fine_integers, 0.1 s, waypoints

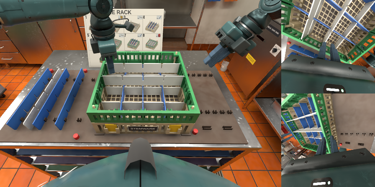R 519 -245 214, 1 50 -86, -1 -86 -50, 15. L 515 108 189, 0 0 -100, -96 -30 0, 15. Base. Head 0 48. Camera 108 0 504, 67 0 -74, 0 -100 0
51887,-24527,21387,-26140,113,-44,1479,51514,10769,18874,-25271,18645,-54,1479,0,0,0,-10,8389

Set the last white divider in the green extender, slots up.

51832,-24469,21440,-26215,130,-41,1479,51191,16570,18771,-27216,15662,-52,1479,49,-16,0,132,8219
